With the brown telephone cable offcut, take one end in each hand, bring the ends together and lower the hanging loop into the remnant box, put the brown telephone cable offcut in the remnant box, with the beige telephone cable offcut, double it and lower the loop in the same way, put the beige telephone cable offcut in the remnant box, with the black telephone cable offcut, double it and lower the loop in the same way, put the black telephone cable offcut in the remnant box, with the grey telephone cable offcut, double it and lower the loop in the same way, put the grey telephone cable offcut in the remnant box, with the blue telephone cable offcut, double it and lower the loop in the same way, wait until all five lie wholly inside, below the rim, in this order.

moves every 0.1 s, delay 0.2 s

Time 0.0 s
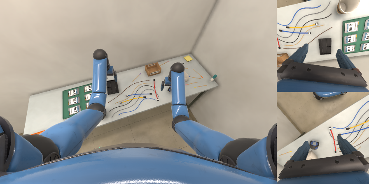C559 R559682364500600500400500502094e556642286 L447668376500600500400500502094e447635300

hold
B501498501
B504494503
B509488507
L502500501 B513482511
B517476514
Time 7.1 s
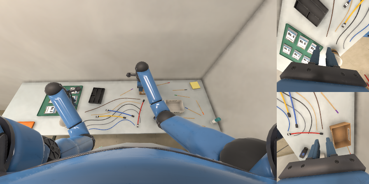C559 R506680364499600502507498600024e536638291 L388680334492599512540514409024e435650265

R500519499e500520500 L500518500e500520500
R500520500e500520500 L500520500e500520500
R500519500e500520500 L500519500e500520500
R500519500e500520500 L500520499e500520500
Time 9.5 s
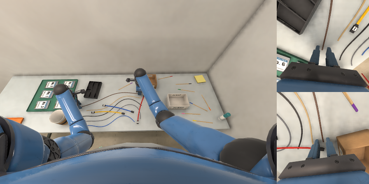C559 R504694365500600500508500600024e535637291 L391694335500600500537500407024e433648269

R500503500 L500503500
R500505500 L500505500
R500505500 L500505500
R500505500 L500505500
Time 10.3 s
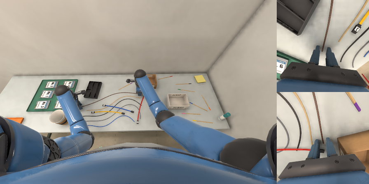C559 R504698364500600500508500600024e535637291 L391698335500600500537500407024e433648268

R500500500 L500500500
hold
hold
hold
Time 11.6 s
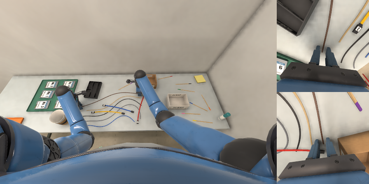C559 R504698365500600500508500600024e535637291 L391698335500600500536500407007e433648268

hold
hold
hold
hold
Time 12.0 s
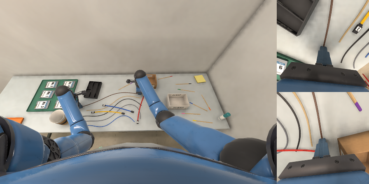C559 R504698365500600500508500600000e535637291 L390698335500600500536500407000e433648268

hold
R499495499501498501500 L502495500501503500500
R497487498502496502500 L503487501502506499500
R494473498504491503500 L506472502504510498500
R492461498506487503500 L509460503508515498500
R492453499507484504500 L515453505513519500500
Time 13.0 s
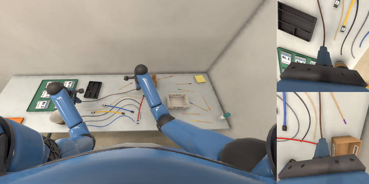C559 R500674364490599513478485597000e537640287 L400674339503598522502522402000e437650264

R508466513509483503500 L544466524512520501500
R509467513509484502500 L545467524512519500500
R508466513510484501500 L546467523512519500500
R508466512511484501500 L545467522511519501500
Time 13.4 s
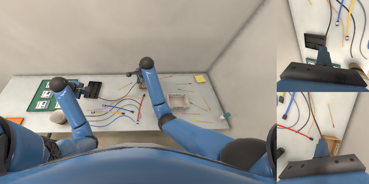C559 R504656370480595524453469583000e539639289 L421656349511591540469542414000e439650266

R509466512512484501500 L545467523510518501500
R509467513512485500500 L545467524510518501500
R508468513511485499500 L545467523510518502500
R509470513511485499500 L546469523509518502500
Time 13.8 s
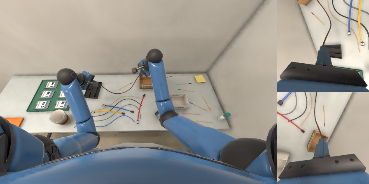C559 R507643375473590534437457565000e541637294 L438643358520585549449552431000e441648274

R510473513512485499500 L547472524508518502500
R510479514512485499500 L549479525506519502500
R511484515512486498500 L550485526504519503500
R513490516513486498500 L551490527506518504500
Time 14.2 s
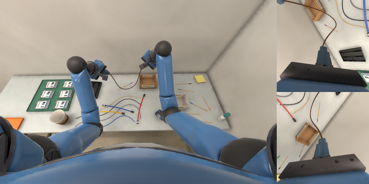C559 R512629381465583543422448536000e544634298 L462630370533579552429557458000e445643287

R514493517514486498500 L553493528509517504500
R514494516514487497500 L553494527512516505500
R513494516515487497500 L553494527515515505500
R513494516515487497500 L553495527516515505500
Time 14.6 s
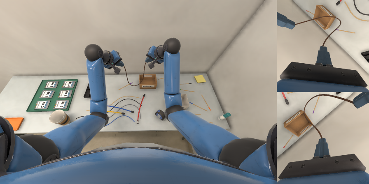C559 R517626388458575551415447508000e549634299 L485626382541575551417555486000e454638295

R513494515515488496500 L551495527516514505500
R512495514514490496500 L547495525515512505500
R511496512512492497500 L540497521513510505500
R507496509509494498500 L527498515510507503500
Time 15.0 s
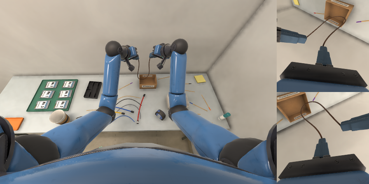C559 R522623395452566558414452484000e553634299 L505624392547567558414549513000e462634299

R504498505505496498500 L516498509507504502500
L506499504
R500499500
hold
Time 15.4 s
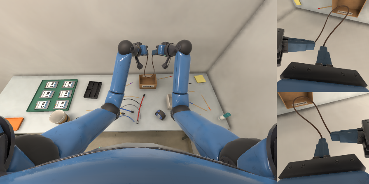C559 R525622398450561561414458471000e555634299 L517623398549562561413542527000e466632300

hold
hold
hold
hold
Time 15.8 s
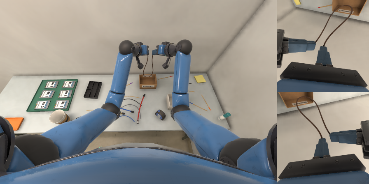C559 R525622398450562561414458471000e555634299 L516623398549562562413542527000e466632300

hold
hold
hold
hold
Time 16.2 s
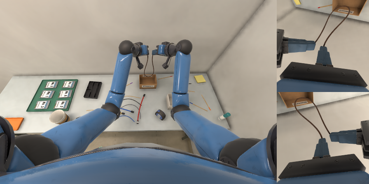C559 R525622398450562561414458472000e555634299 L516623398549562562413542527000e466632300

hold
hold
hold
hold
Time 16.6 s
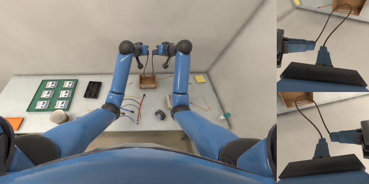C559 R525622398450562561414458472000e555634299 L516623398549562562413542527000e466632300

hold
hold
R499506500 L500506500
R499514501 L499513501
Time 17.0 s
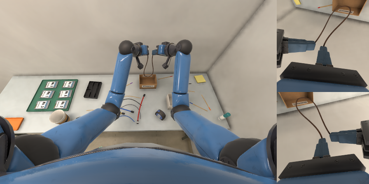C559 R525622398450562561414458472000e555634299 L516623398549562562413542527000e466632300

R499523504501499500500 L498523504500500499500
R498530507 L497530507
R496532513 L496531512501500499500
R495529518 L495529517
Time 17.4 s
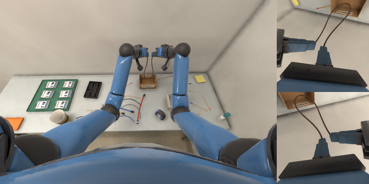C559 R525632400449561561414458470000e555637296 L516632400549561562414543527000e464635298

R495526518498500500500 L494527518498498498500
R496525514495499500500 L495524514495496497500
R499522503489498501500 L499521501489492495500
R502519492483496503500 L502520489484487493500
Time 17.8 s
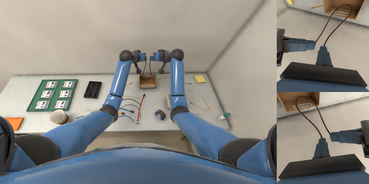C559 R523643407449563559414457471000e554635298 L514643407550561561414545524000e463634299

R504518487481495504500 L504519483482484493500
R505519487482494504500 L505519483483483494500
R507522494490494503500 L506522490491486496500
R507527501499495503500 L507527498500491500500
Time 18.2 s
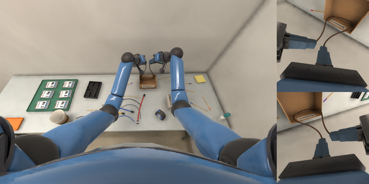C559 R524653404441573536419445478000e556630305 L515653402543572555418557491000e464635297

R508531507508496503500 L508531506508495503500
R510532510514497503500 L510532509513497504500
R508530507513499503500 L508530507513500504500
R505527501509502502500 L505527501509503504500
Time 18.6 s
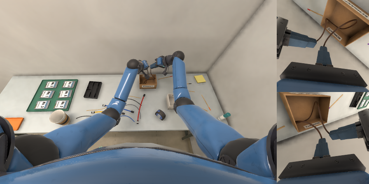C559 R527665405436568536423444470000e559630304 L518665403537569563418556486000e467637292

R499522488501508500500 L498521490501507501500
R494516476492514499500 L492516480493512498500
R490514471487515498500 L490514477488514497500
R491516474485513498500 L491515479485515498500
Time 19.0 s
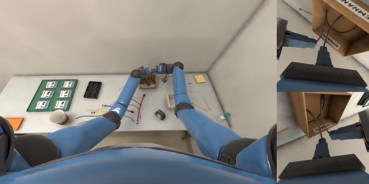C559 R528676403438564545422444472000e558637294 L519676401539566564416554496000e464640289

R494521484481506496500 L495521486480513500500
R498525494478498495500 L499524495477510502500
R500521500481496496500 L500521500481506503500
R501514500487496497500 L500514501487504502500
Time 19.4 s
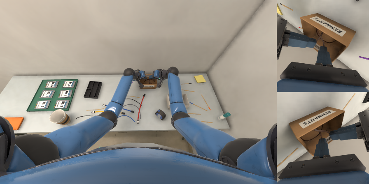C559 R525684394448578535417445498000e556636297 L516684394551578537417555498000e463635299

R500505499494498498500 L500506499493502501500
R499499498498499499500
L499498497500500501500
R500499499
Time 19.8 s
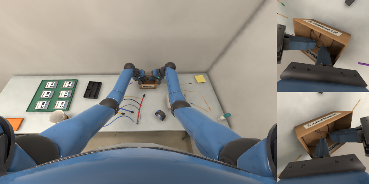C559 R525690393449584518415448503000e555631303 L516690393550584520415552494000e464629305

hold
hold
hold
hold
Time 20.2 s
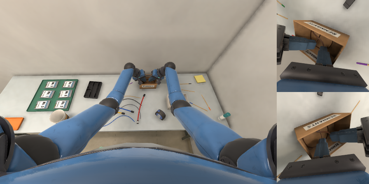C559 R525690393449584518415448503000e555631303 L516690393550584520415552494000e464629305

hold
hold
hold
hold
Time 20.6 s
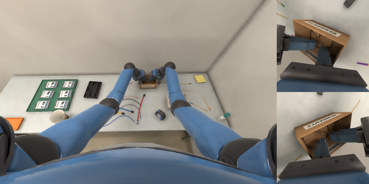C559 R525689394449584518415448503000e555631303 L516690393550584520415552494000e464629305

hold
hold
hold
hold
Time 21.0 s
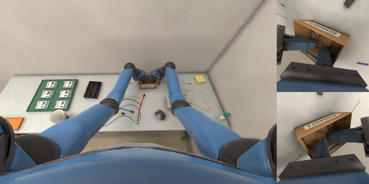C559 R525690393449584518415448503000e555631303 L516690393550584520415552494000e464629305

hold
R500500500500500500514 L500500500500500500514
R500500500500500500513 L500500500500500500513
R500499500
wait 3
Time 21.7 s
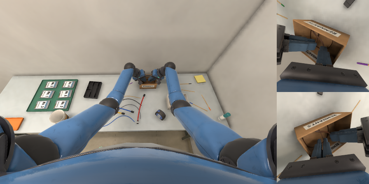C559 R525690393449584518415448503013e555631303 L516690393550584520415552494008e464629305

hold
R500498500500499502500 L500498500500501497500
R500496500500499505500 L500496500500502494500
R501492500501497511500 L500492500501503490500
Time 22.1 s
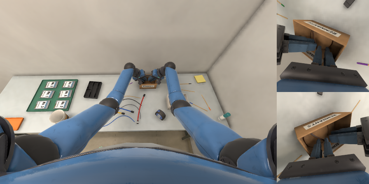C559 R525689393449584518415448503013e555631303 L516690393550584520415552494013e464629305

R501488500501495516506 L500488500502505485506
R501484500501495516500 L499484500502505484500
R502481500502496512514 L497481501502505487514
R504478500502497505500 L496478500502504495500
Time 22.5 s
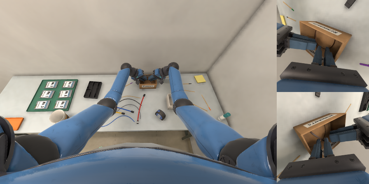C559 R525685394434573516426433498013e559628306 L516685393565573518425567500013e460630306

R505474499502498497510 L495473499502502503519
R508470496502498493500 L492470496502501507500
R512467492502498492500 L489467492501501508500
R515465490501498493500 L486465489500502507500
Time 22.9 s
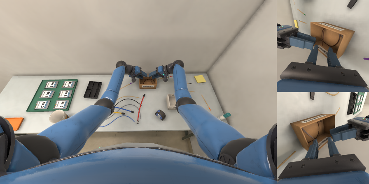C559 R528673393432571515427432492034e560630304 L513673393568571518427568505034e458631304

R516465487500497495504 L484464487500503505504
R514471488500497497500 L486472488500503504500
R510480491500498498500 L491481491500502503500
R505489495 L495489495
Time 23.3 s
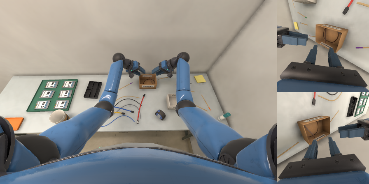C559 R534660389437576514422438489038e562631302 L507660388563576516422562508038e457633302

R502496499499499499500 L498496498499501500500
hold
R499500500
hold
